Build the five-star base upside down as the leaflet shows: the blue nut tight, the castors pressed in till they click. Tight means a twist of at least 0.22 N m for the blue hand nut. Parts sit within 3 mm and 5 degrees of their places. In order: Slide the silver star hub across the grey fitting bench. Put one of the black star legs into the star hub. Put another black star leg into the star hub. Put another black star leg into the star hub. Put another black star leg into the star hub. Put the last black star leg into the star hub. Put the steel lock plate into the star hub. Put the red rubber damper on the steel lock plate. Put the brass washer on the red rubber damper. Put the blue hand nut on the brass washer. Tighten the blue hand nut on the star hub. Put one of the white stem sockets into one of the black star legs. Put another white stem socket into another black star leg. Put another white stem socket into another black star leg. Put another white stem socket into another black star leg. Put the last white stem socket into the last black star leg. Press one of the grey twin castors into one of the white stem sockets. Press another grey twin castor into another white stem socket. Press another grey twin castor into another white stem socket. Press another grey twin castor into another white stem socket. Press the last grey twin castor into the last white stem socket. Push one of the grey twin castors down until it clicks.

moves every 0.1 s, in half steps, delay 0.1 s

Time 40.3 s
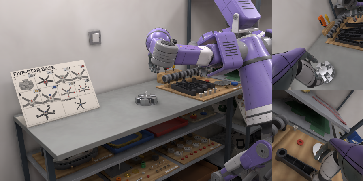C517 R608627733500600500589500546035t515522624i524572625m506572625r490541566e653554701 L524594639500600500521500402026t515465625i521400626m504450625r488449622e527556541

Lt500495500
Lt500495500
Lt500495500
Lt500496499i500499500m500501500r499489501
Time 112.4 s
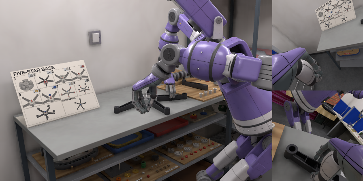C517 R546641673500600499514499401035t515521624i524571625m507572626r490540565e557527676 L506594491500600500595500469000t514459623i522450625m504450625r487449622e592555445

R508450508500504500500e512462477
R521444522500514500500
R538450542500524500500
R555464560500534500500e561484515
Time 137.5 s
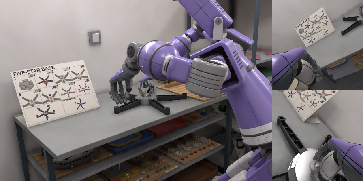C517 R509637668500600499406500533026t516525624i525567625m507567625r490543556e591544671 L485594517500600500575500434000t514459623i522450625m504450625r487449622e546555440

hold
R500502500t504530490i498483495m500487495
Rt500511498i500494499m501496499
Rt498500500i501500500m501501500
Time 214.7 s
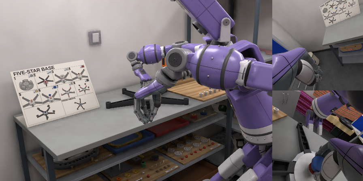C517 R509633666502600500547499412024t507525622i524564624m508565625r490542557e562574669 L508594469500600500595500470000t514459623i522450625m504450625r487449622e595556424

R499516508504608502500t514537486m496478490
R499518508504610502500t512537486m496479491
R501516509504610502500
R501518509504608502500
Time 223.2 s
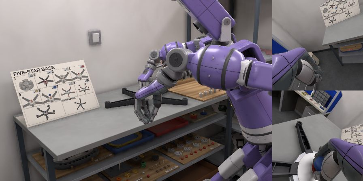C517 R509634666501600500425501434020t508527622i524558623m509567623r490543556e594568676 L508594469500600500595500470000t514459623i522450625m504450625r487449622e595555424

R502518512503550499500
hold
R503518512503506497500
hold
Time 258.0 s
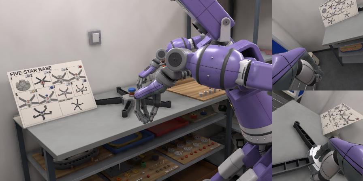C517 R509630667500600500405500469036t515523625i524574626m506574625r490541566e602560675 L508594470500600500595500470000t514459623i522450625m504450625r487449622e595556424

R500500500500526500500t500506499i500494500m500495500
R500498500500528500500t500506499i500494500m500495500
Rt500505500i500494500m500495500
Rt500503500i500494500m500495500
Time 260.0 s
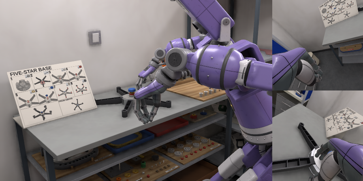C517 R509630667500600500409500459054t515512625i524581626m506581625r490541566e600561675 L508594470500600500595500470000t514459623i522450625m504450625r487449622e595556424

Rt500502500i500498500m500498500
R500502500500510500500t500505500i500495500m500495500
R500502500500522500500m500495500
R500500500500520500500t500505500i500494500m500495500
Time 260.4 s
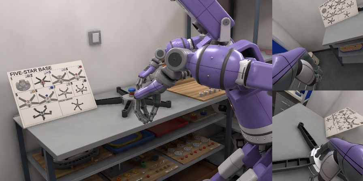C517 R509630667500600500408500461050t515514625i524579626m506579625r490541566e601561675 L508594470500600500595500470000t514459623i522450625m504450625r487449622e595556424

R500498500t500504500i500493500m500495500
Rt500504500i500493500m500495500
R500500500500502500500t500504500i500493500m500495500
R500500500500520500500t500504500i500493500m500495500
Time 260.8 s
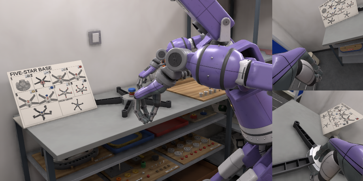C517 R509630667500600500405500469037t515519625i524571626m506573625r490541566e602560675 L508594470500600500595500470000t514459623i522450625m504450625r487449622e595556424

R500500500500528500500t500505500i500493500m500495500
R500500500500518500500t500505500i500493500m500495500
Rt500505500i500493500m500495500
R500500500t500505500i500493500m500495500
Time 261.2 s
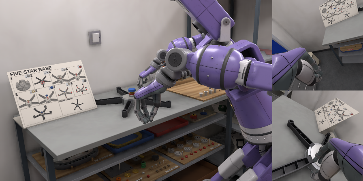C517 R509630667500600500402500482024t515525625i524562626m506566625r490541566e602558674 L508594470500600500595500470000t514459623i522450625m504450625r487449622e595556424

Rt500506500i500493499m500495500
Rt500506500i500492499m500495500
Rt500503500i500496500m500497500
R500500500500490500500t499495500i500514501m500507500
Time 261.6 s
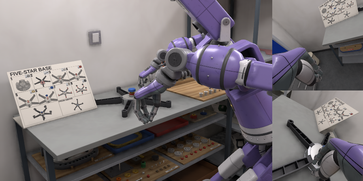C517 R509630667500600500402500482010t515531625i524553626m506560626r490541566e602558674 L508594470500600500595500470000t514459623i522450625m504450625r487449622e595556424

R500500500500474500500t499489500i500518501m500513500
R500500500500466500500t500484500i500522500m500517500
R500500500500466500500t500485500i499518499m500515500
R500500500500478500500
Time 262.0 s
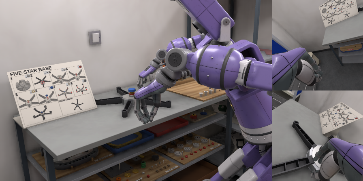C517 R509630667500600501405500468033t515522625i524569627m506571626r490541566e601559675 L508594470500600500595500470000t514459623i522450625m504450625r487449622e595556424

R498500499500490500500
R500500500
R500500500498500499500
hold
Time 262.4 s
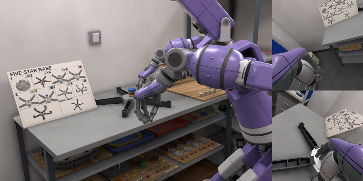C517 R509630667500600500409500458053t515513625i523581626m506581626r490541566e600561675 L508594470500600500595500470000t514459623i522450625m504450625r487449622e595556424

R500500500
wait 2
R500500500500504500500t500505500i500497500m500496500
R499500502500514500500t500507500i500495500m500495500
R501500503500520500500m500495500
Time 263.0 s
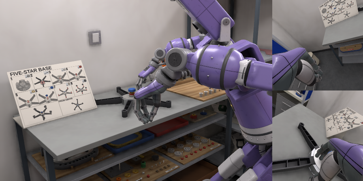C517 R509630667500600500408500461049t515515625i523579626m506579626r490541566e601560675 L508594470500600500595500470000t514459623i522450625m504450625r487449622e595556424

R500498500500514500500t500505500i500495500m500495500
Rt500505500i500494500m500495500
R500500500t500505500i500494500m500495500
R500502500500506500500t500505500i500494500m500495500
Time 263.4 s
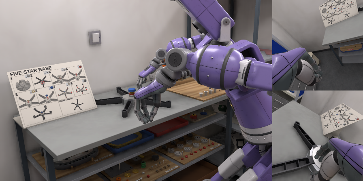C517 R509629667500600500405500468037t515521625i523574626m506573626r490541566e601559675 L508594470500600500595500470000t514459623i522450625m504450625r487449622e595556424

R501500503500528500500t500505500i500494500m500495500
R500500500500532500500t500506500i500494500m500495500
Rt500506500i500494500m500494500
Rt500506500i500494500m500495500
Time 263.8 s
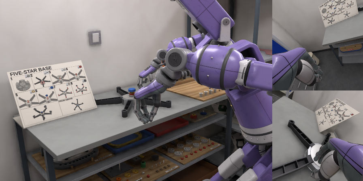C517 R509630667500600500402500482024t515527625i523566626m506567626r490541566e602557674 L508594470500600500595500470000t514459623i522450625m504450625r487449622e595556424

Rt500506500i500494500m500494500
Rt500506500i500494500m500494500
Rt500506500i500494500m500494500e498492499
R500500500500498500500t500498500i500502500m500501500
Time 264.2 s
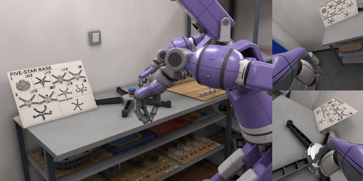C517 R509630667500600500401500483010t515534625i523559626m506560626r490541566e602557674 L508594470500600500595500470000t514459623i522450625m504450625r487449622e595556424

R500500500500486500500t500491499i500510499m500509499
R500498500500470500500t500485500i500516500m500515500
R499498502500466500500t500483500i500518500m500517500
R498500499500470500500t500484500i500516500m500515500
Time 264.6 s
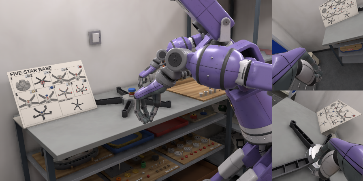C517 R509630667500600500404500473022t515528625i523566625m506566625r490541566e601558674 L508594470500600500595500470000t514459623i522450625m504450625r487449622e595556424

R500500500500480500500
hold
hold
R500500500502502501500
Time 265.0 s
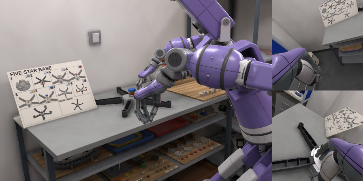C517 R509629667500600500409500459053t515513625i523581625m506581625r490541566e600560675 L508594470500600500595500470000t514459623i522450625m504450625r487449622e595556424

hold
hold
R500490500
R500478500
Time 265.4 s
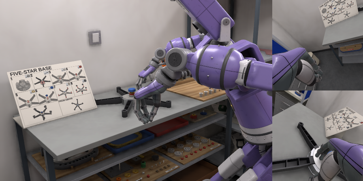C517 R509629667500600501408500460054t515513625i523582625m506581625r490541566e600559675 L508594470500600500595500470000t514459623i522450625m504450625r487449622e595556424

R500466500
R500464500500496500500
R500468500500474500500
R497474501500448500500
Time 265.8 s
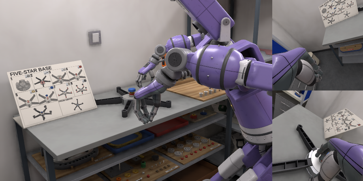C517 R509624667500600501409500459054t515513625i523582625m506581625r490541566e601558675 L508594470500600500595500470000t514459623i522450625m504450625r487449622e595556424

R493486501500420500500
R491496501500404500500
R489502500501396498500
R487502501501394498500
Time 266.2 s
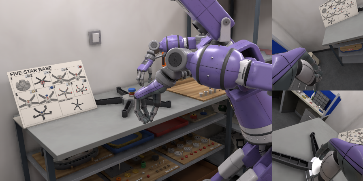C517 R508620667499600501440500420054t515513625i523582625m506581625r490541566e592567676 L508594470500600500595500470000t514459623i522450625m504450625r487449622e595556424

R485502500501396498500e377554474
R485502500501398498500e378532465
R485500500503416497500
R487500499503436497500e427492473
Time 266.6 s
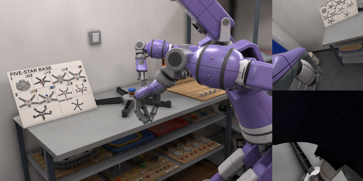C517 R505620668499600499511499401054t515512625i523582625m506581625r490541566e568578671 L508594470500600500595500470000t514459623i522450625m504450625r487449622e595556424

R491502501503450499500e451468483
R491500501503450499500e457450484
R491500501503448499500e456446481
R488500502502442501500e454446476
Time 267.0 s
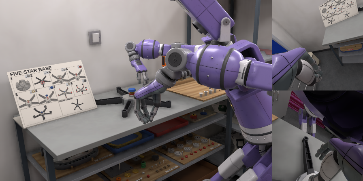C517 R503620668500600500550500414054t515512625i523582625m506581625r490541566e556573666 L508594470500600500595500470000t514459623i522450625m504450625r487449622e595556424

R488502502500440500500e453452472
R486500503501432498500e452456464
R483502504503416499500e454466465
R480500502502402501500e469468471
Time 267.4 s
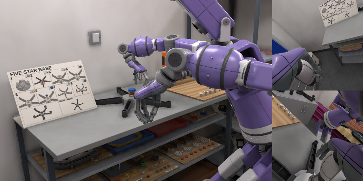C517 R500620668500600500582500443054t515512625i523582625m506581625r490541566e546563661 L508595470500600500595500470000t514459623i522450625m504450625r487449622e595556424

R480502500503396499500
R480500502503392499500
R480502502500396500500
R480500502500396500500
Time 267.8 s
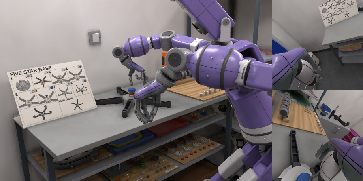C517 R496620668500600501599500513054t515512625i523582625m506581625r490541566e542557656 L508594470500600500595500470000t514459623i522450625m504450625r487449622e595556424

R482500501500396500500
R482500501500396500500e540478524
R482500501500398500500
R484500502500396500500
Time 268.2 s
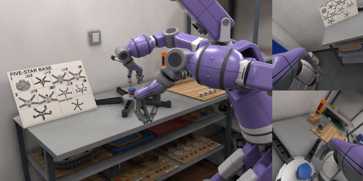C517 R492620669500600500563500578054t515512625i523582625m506581625r490541566e547554660 L508595470500600500595500470000t514459623i522450625m504450625r487449622e595556424

R487500501500396500500e569518542
R489502500499398502500e578538546
R488500502499398502500
R492500503501400503500
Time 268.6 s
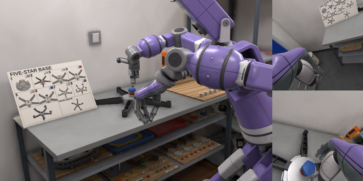C517 R489620669501600500493500600054t515512625i523582625m506581625r490541566e560556668 L508594470500600500595500470000t514459623i522450625m504450625r487449622e595556424

R495502502502416501500
R497500501499440502500
R499500502497468501500
hold
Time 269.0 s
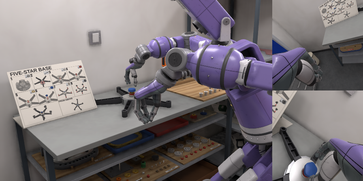C517 R487620669500600501437499578054t515512625i523582625m506581625r490541566e575562673 L508594470500600500595500470000t514459623i522450625m504450625r487449622e595555424

hold
R500500500500502500500
hold
hold
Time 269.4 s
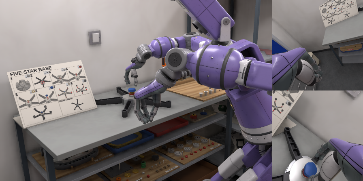C517 R487620669500600500434500575054t515512625i523582625m506581625r490541566e576562674 L508594470500600500595500470000t514459623i522450625m504450625r487449622e595555424

R500514500
R498526499
R497532501
R499530502
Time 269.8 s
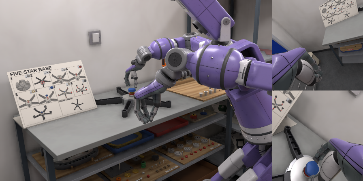C517 R487624669500600500434500575054t515512625i523582625m506581625r490541566e575563674 L508594470500600500595500470000t514459623i522450625m504450625r487449622e595555424

R500526500
R501520498
hold
R500504500
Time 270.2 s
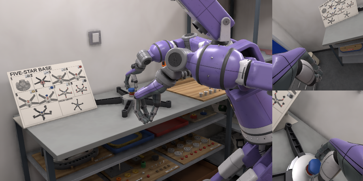C517 R487628669500600500434500575054t515512625i523582625m506581625r490541566e574564674 L508594470500600500595500470000t514459623i522450625m504450625r487449622e595555424

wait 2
Rt500504500i500497500m500497500
Rt500507500i500495500m500495500
Ri500495500
Rt500505500i500495500m500495500
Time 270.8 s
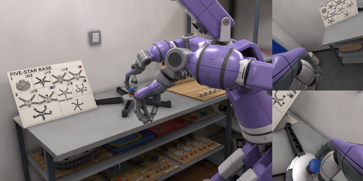C517 R487629669500600500434500575046t515517625i523578625m506577625r490541566e574564674 L508594470500600500595500470000t514459623i522450625m504450625r487449622e595555424

Rt500504500i500495500m500495500
Rt500504500i500495500m500495500
Rt500500499i500499500m501500500
Rt501515497i499493499m500494498r500500498
Rt502530491i499486497m500487495r500500497
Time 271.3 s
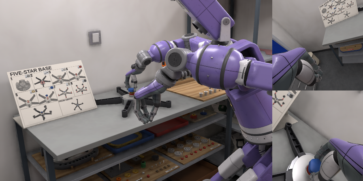C517 R487629669500600500434500575039t515520624i524574626m506574625r490541566e574564674 L508594470500600500595500470000t514459623i522450625m504450625r487449622e595555424

Rt504540485i498480494m499481493
Rt504538485r500500497
Rt504539484i497479494m499479492r500500497
hold
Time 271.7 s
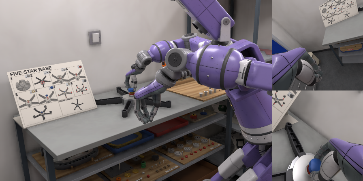C517 R487629669500600500434500575034t515523624i524572625m506572625r490541562e574564674 L508594470500600500595500470000t514459623i522450625m504450625r487449622e595555424

Rr500500497
hold
hold
Rm500480493r500501497
R506500502
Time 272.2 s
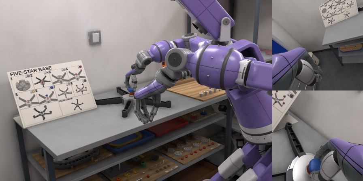C517 R487629669500600500434500575034t516523624i524572625m506572625r490541559e574564674 L508594470500600500595500470000t514459623i522450625m504450625r487449622e595555424

R509500504
R515500506r500501499
R521500507
R528500505
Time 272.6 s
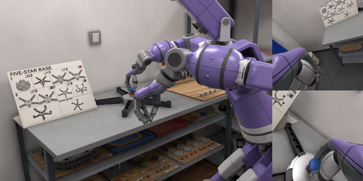C517 R488629669500600500434500575034t517523624i524573625m507572625r490542556e576564674 L508595470500600500595500470000t514459623i522450625m504450625r487449622e595555424

R532500501
R535500495
R535500489498500499500
R532500485
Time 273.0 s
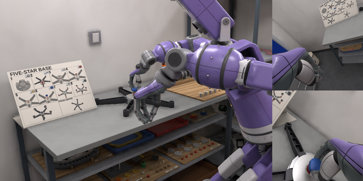C517 R494629670500600501434499575034t517524624i524573625m507573625r490542556e582566675 L508594470500600500595500470000t514459623i522450625m504450625r487449622e595555424

R531500483
R528500481t502537485m499479492r500501500
R523500482
R517500486
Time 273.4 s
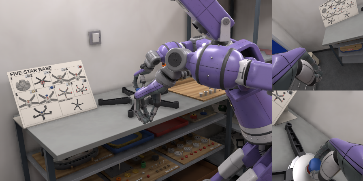C517 R500629667499600500434500575034t517524624i524573625m507573625r490543556e587568675 L508594470500600500595500470000t514459623i522450625m504450625r487449622e595555424

R513500490
hold
R504500495
hold
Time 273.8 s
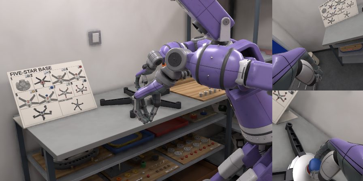C517 R502629665500600500434500575034t516524624i524573625m506573625r490543556e588568676 L508594470500600500595500470000t514459623i522450625m504450625r487449622e595555424

hold
R503500497
hold
R503504497
R503506497
R503508499
R503508499499514497500
R503508499499540497500t501537485
R503508499499568497500
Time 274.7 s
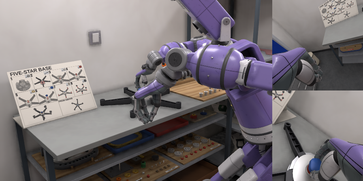C517 R502629665500600500439500579034t516524624i524573625m506573625r490543556e587568676 L508594470500600500595500470000t514459623i522450625m504450625r487449622e595555424

R503508497499592497500e407470484 Le500502500
R503508497499604497500e397468476
R504508500499610497500e400476470
R505508498499612497500e407488467
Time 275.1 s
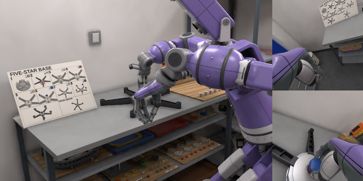C517 R502629665499600500500500600034t516524624i524573625m506573625r490543556e571563673 L508595470500600500595500470000t514459623i522450625m504450625r487449622e595556424

R505508498499612497500e419496466
R505508498499610497500
R505508498499612497500
R504508495499612497500
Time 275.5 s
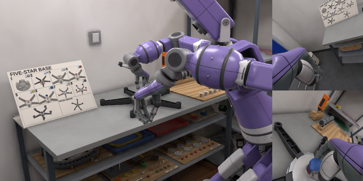C517 R502629665499600500572501570034t516523624i524572625m507572625r490543556e555561666 L508595470500600500595500470000t514459623i522450625m504450625r487449622e595556424

R504506495497608497500
R504506495496610498500
R503506497498612499500e486516492
R502506496498612499500
